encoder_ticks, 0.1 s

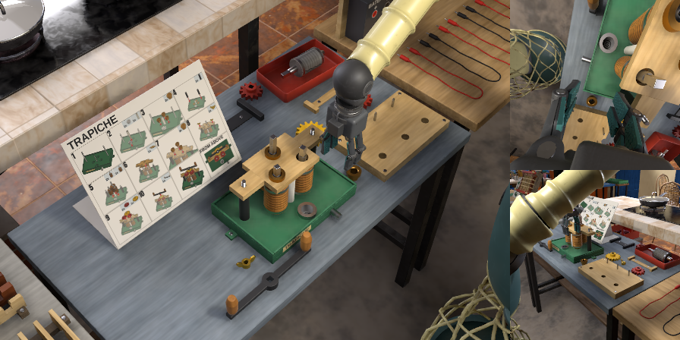R joints 125 18 63 116 -65 -64 3, 573 89 160, 1 1 -100, 99 -14 1, 60. Torso joints 582. Base. Camera 43 1128 1407, 40 -52 -75, -80 -60 0
3465,2249,2770,3368,1306,1319,2080,60,582,0,0,2048

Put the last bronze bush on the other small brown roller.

3449,2279,2734,3403,1265,1345,2084,60,582,0,0,2048
